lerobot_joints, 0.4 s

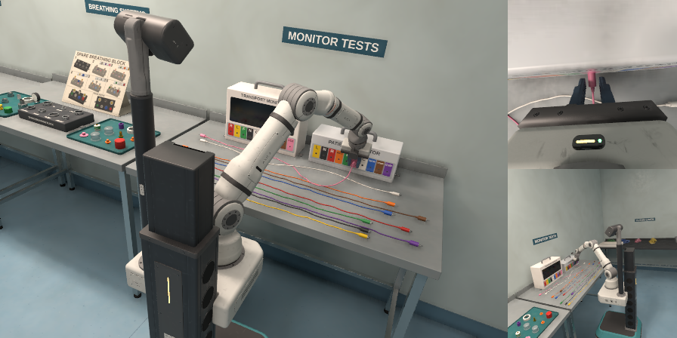R joints 29 36 81 17 42 -38, 690 -295 878, 41 0 -91, -2 -100 -1, 25. Torso joints 351. Base. Camera -748 -417 1557, 82 32 -47, 40 -91 7
{"j1.pos": 28.6, "j2.pos": 36.4, "j3.pos": 81.4, "j4.pos": 17.0, "j5.pos": 41.6, "j6.pos": -37.9, "grip.pos": 23, "t1.pos": 350.7, "forward.pos": 0.0, "left.pos": 0.0, "turn_left.pos": 0.0}

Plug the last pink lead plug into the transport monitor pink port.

{"j1.pos": 28.0, "j2.pos": 31.3, "j3.pos": 84.7, "j4.pos": 17.3, "j5.pos": 43.8, "j6.pos": -39.5, "grip.pos": 22, "t1.pos": 350.7, "forward.pos": 0.1, "left.pos": 0.0, "turn_left.pos": 0.0}
